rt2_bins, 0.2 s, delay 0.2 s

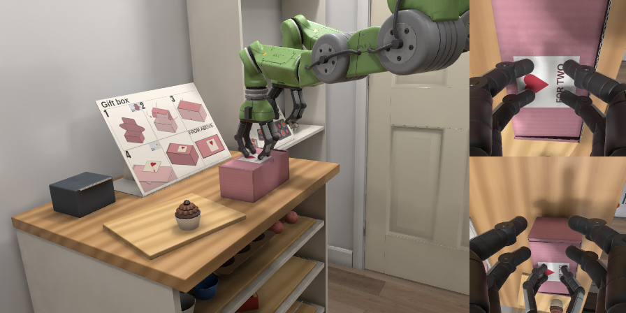R 524 -143 170, 14 14 -98, -99 -2 -14, 40, tips 19 -28 147, 18 29 147, -18 28 147, -18 -28 146. L 520 12 102, 5 0 -100, -100 -2 -5, 28, tips 18 22 147, 18 -22 147, -18 -22 146, -18 22 146. Base. Camera -92 948 414, 57 -77 -28, -81 -58 -6

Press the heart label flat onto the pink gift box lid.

0 129 128 128 128 128 128 174 128 128 128 128 128 128 128 128 128 128 128 128 129 128 142 128 128 128 158 128 137 128 128 118 128 128 118 128 128 137 128 128 128 128
